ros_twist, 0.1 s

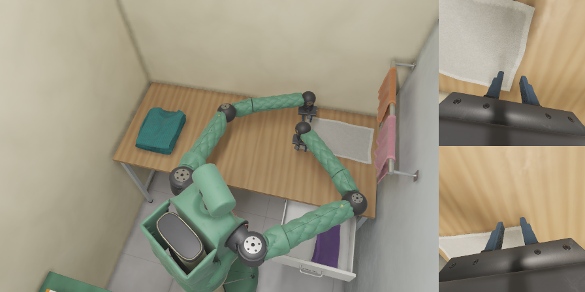R 798 12 945, 4 -8 -100, -48 87 -9, 34. L 997 129 944, 4 -8 -100, -50 86 -9, 35. Base. Camera -186 -517 2698, 31 44 -84, 72 -69 -10

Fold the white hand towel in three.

right_twist: {linear: {x: 0.088, y: 0.112, z: -0.056}, angular: {x: -0.08, y: -0.03, z: 0.03}}
right_gripper: {position: 0.034}
left_twist: {linear: {x: 0.100, y: 0.119, z: -0.056}, angular: {x: 0.00, y: 0.00, z: 0.00}}
left_gripper: {position: 0.035}
cmd_vel: {linear: {x: 0.000, y: 0.000}, angular: {z: 0.00}}
